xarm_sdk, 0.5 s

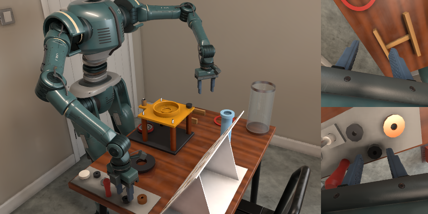R 482 -435 45, 0 0 -100, 99 -15 0, 45. L 469 280 152, 0 1 -100, -66 -75 -1, 58. Base. Camera 1030 -1023 818, -48 74 -47, 85 53 -4
right.set_servo_cartesian([482.0, -435.4, 45.3, 179.9, -0.1, 81.5])
right.set_gripper_position(346)
left.set_servo_cartesian([469.3, 279.7, 151.7, -179.7, 0.2, -41.5])
left.set_gripper_position(451)
base.move(0.0, 0.0, 0.0)

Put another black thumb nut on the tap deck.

right.set_servo_cartesian([482.8, -434.8, 23.7, 179.9, -0.1, 78.0])
left.set_servo_cartesian([469.2, 279.3, 151.8, -179.7, 0.2, -41.5])
